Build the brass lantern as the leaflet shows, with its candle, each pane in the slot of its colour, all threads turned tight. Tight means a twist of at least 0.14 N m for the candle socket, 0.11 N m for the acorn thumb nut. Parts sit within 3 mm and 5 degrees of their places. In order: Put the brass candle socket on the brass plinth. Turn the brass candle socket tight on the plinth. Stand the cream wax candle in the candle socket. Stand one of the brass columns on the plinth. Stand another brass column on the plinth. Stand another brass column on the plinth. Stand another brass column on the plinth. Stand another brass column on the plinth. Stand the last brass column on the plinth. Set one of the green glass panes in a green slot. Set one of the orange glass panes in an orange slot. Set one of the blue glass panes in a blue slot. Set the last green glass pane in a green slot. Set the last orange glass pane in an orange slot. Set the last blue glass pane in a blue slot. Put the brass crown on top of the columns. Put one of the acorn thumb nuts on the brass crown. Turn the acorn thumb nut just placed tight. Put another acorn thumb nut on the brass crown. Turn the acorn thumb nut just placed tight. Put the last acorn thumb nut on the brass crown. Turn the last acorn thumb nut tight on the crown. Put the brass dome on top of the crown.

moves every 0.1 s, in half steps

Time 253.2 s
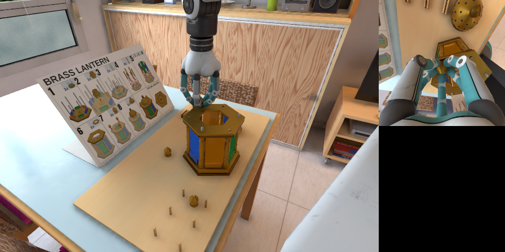C535 R507575390500600500536500407021t500481647i518494647m511515647r489515647l483494648e550444327

Rt500502500m499499499l501500499
Rt500502499i496501498m497495497r503496498l506502497
R502498501500504500500t500506496i491503494m493490494r507492494l512504493
R502498501500536500500t500509495i488504492m491488492r509489492l515505492
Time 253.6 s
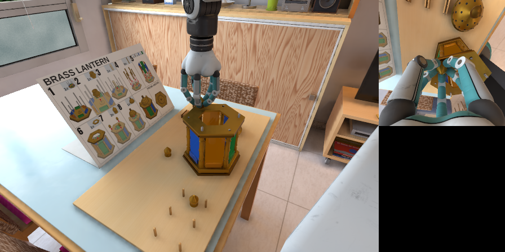C535 R507575390500600499533499406018t500482646i517495646m510514647r490514647l484495647e550444327

R502498501502578501500
R503498499502604501500i488504493m491488492r508488492
R503496499500608500500t500509495i486504492m490487491r509487491l516505491
R503496499500608500500
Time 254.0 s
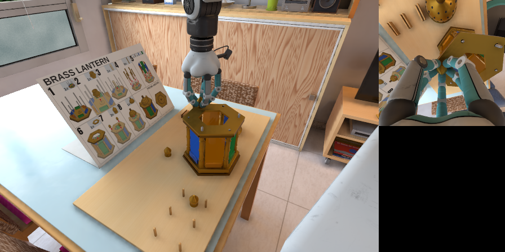C535 R507575390500600500460500408018t500483646i516495646m510514646r490514646l484495647e550444327

R503498499500608500500
R503496499500610500500
R503496499500610500500
R503496499500608500500
